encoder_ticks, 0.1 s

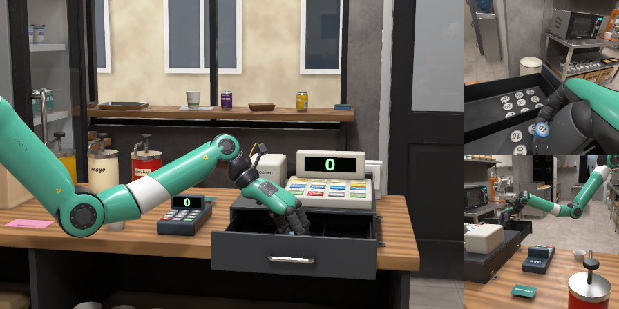R joints -35 31 82 -31 -82 81, 744 350 51, 28 31 -91, 74 -67 0, 19, tips 22 38 153, 30 78 155, 6 76 154. Camera 899 -1209 519, -19 97 -17, 98 19 0
1649,2406,2980,1696,1109,2969,19,22,38,153,30,78,155,6,76,154

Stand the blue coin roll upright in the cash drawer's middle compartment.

1649,2402,2975,1695,1118,2974,4,22,44,151,30,73,153,6,74,153
